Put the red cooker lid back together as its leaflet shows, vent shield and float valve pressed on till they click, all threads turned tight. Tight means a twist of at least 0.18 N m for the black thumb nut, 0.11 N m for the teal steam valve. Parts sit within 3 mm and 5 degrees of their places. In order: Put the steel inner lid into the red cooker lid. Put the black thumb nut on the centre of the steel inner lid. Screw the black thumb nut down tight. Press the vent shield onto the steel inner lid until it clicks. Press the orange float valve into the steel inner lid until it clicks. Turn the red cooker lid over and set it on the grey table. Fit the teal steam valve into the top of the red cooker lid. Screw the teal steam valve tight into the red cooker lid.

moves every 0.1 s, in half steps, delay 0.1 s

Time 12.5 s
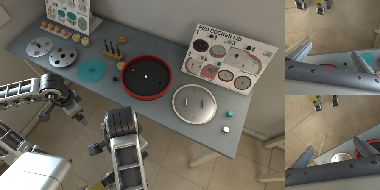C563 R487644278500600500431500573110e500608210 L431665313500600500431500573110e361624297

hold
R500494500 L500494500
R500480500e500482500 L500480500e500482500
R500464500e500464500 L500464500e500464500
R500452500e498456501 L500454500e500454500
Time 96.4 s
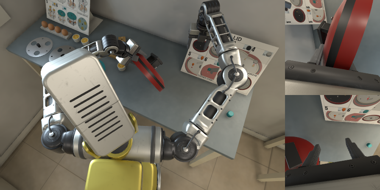C563 R563672404500600500599500485070e576636335 L494675389557576530437565456045e397659357

L477504484526506463500
L478506486521502459500
L479508487520502458500
R494498499 L482508488521500459500
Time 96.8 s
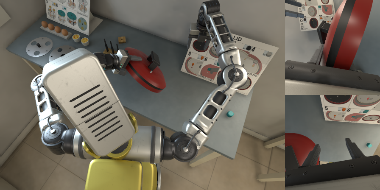C563 R562672404500600500599500485070e576636335 L489678386575553539453585475045e381672348

R469492494 L484510487521500459500
R439484488499500503500 L487506487521502459500
R411478482496500505500 L488504489519502461500
R395476479496502508500 L490502492519500463500
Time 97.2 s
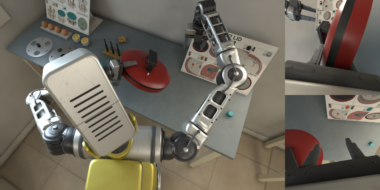C563 R556670403499600500599500485070e575635336 L485682384586524545479597488045e372686335

R386474477497502509500 L492502491518500466500
R385472476497500509500e462478516 L493502493516502470500
R385472476496500508500 L496498493514502474500
R386476477496500508500 L497496495513500477500
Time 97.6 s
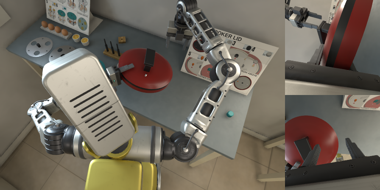C563 R532665398493600497599506484070e568631339 L483685383589500546500600499045e370697326

R391482477497500509500 L498494497511500481500
R400488480497500509500 L499494498507502486500
R430504485 L501492497505500489500
R457516490
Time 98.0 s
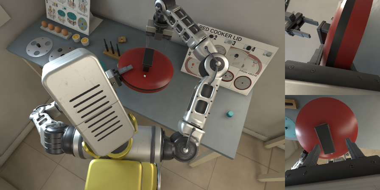C563 R508661394488599494598511484070e558629343 L482686382588490546509600504045e371701322

R482514495498500501500
hold
hold
hold
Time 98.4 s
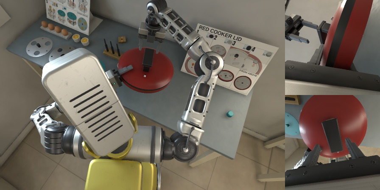C563 R503663393487599493598512483070e555629345 L482686382588490546509599504045e372702322

hold
hold
R501498497
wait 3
R501520497
R501542497499498503500
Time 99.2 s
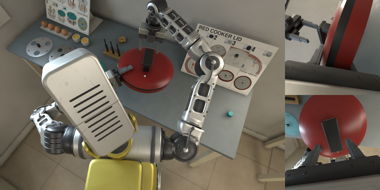C563 R503663393487599493598512484070e556629344 L482686382588490546509599504045e372702322

R499556498498496504500
R496556498498496504500
R494548494
R494534494
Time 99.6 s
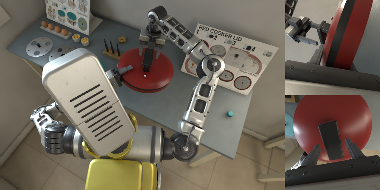C563 R502674393485598491598514486070e559635345 L482686382588490546509599504045e372702322

R498516497
R499504498
hold
R499498498500500500460
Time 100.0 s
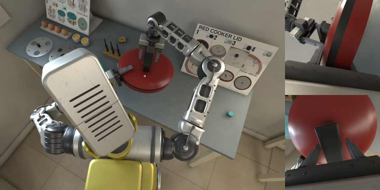C563 R502679392484598491598514486070e560637346 L482686382588490546509599504045e372702322

R499498498500500500460
R499498498500500500460
R502500499500500500490
R502500499500500500490
R502500499500500500490
hold
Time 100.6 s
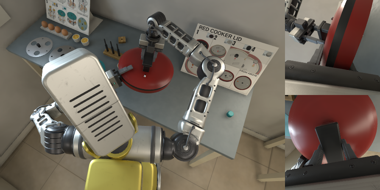C563 R502679392484598491598515485048e560637346 L483686382588490546509599504045e372702322

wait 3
L499496498499498498500
hold
L500498500
hold
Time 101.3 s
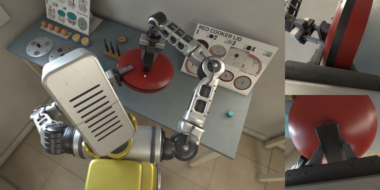C563 R502679392483598490598516486048e560638346 L483686382588492547508600503045e372702322

R499496498
hold
L500498500502500499523
hold
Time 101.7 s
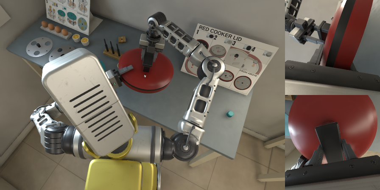C563 R502679392483598490598515486048e560638346 L483686382588491546509600503045e372702322

hold
hold
L496504498500500500500
L482502488506502494500
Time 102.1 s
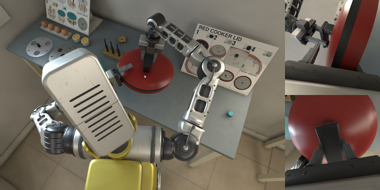C563 R502680392485598491598514486048e560638346 L483685382588490546509600504068e372702322

L465500480
L454502475502502496500
L451504473
L449506471
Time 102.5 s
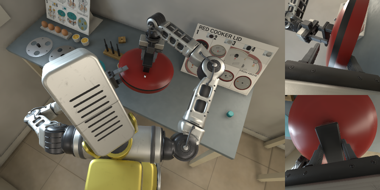C563 R502680392485598491598514486048e560638346 L476686379588486545512599506068e366698317

R500494500 L449504471
R499514498499504498500 L446506469498498501500
R498540497501508494500 L441508470496498505500
R495564496502514492500 L449508474
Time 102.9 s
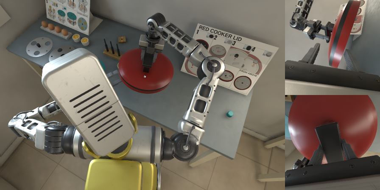C563 R501681392485599492598513484048e560638346 L465687373588487545512599506068e356690307

R495576496504520488500 L462504480498500504500
R495582496506522487500 L479502487
R495580496506522487500 L494500494500500500500
R495572496505520489500
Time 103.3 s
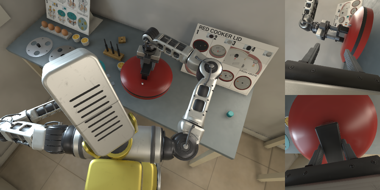C563 R501699392493600497596505471048e560643347 L456688368588490546509600504068e350680301

R495564496503514491500
R497546495501508494500
R497528495
R496518498
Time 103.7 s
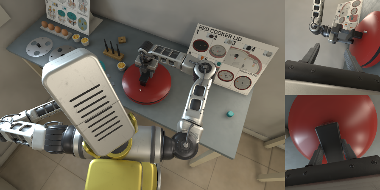C563 R500714391500600500592500460048e558649349 L456688368588490546509599504068e351680301

R496516498
R499508498
hold
hold
